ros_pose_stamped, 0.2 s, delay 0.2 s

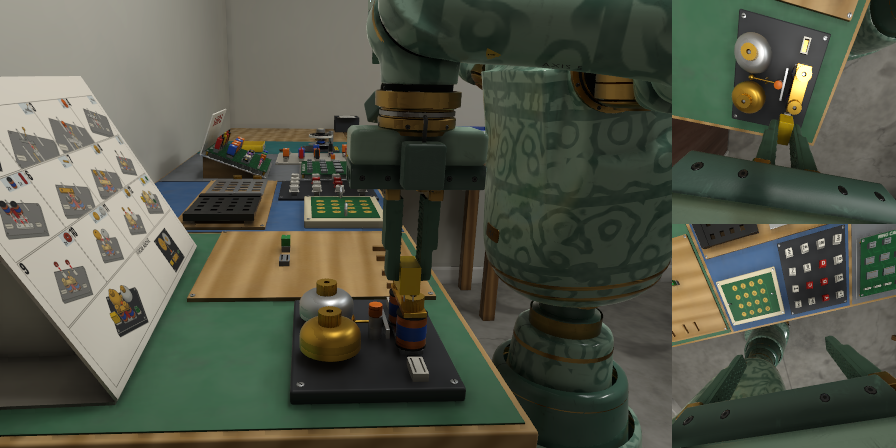R 331 -245 302, 0 0 -100, 0 -100 0, 110. L 396 448 103, 1 0 -100, -100 0 -1, 17. Base. Camera 488 893 266, -6 -96 -27, -100 6 1
right_pose: {position: {x: 0.3313, y: -0.2447, z: 0.3023}, orientation: {x: -1.000, y: 0.000, z: 0.001, w: 0.000}}
right_gripper: {position: 0.1100}
left_pose: {position: {x: 0.3961, y: 0.4477, z: 0.1033}, orientation: {x: -0.706, y: 0.709, z: -0.003, w: 0.001}}
left_gripper: {position: 0.0166}
base: {forward: 0.0000, left: 0.0000, turn_left: 0.000}

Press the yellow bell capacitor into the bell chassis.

right_pose: {position: {x: 0.3317, y: -0.2449, z: 0.3021}, orientation: {x: -1.000, y: 0.000, z: 0.000, w: 0.000}}
left_pose: {position: {x: 0.3872, y: 0.4697, z: 0.0629}, orientation: {x: -0.706, y: 0.708, z: -0.001, w: 0.002}}
left_gripper: {position: 0.0002}
base: {forward: 0.0002, left: 0.0000, turn_left: 0.000}
